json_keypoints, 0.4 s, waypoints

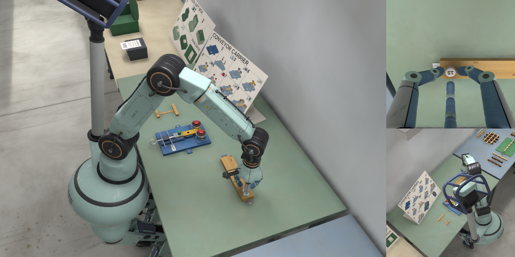R 361 -288 51, 0 0 -100, 50 87 0, 30, tips 0 -23 146, 21 12 146, -20 11 147. Base. Camera -61 -903 1105, 23 66 -72, 94 -33 0
{"arm": {"points": [361.8, -288.9, 171.3, 348.7, -310.4, 51.3, 373.8, -266.6, 51.3], "thumb": [0.0, -23.0, 146.2], "index": [20.5, 11.8, 146.4], "middle": [-20.0, 11.3, 146.5]}, "base": [0.0, 0.0, 0.000]}

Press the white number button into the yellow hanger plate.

{"arm": {"points": [363.0, -289.2, 161.0, 350.2, -311.0, 41.1, 375.2, -267.4, 41.0], "thumb": [0.0, -23.1, 146.2], "index": [19.7, 11.1, 146.4], "middle": [-20.3, 11.4, 146.6]}}
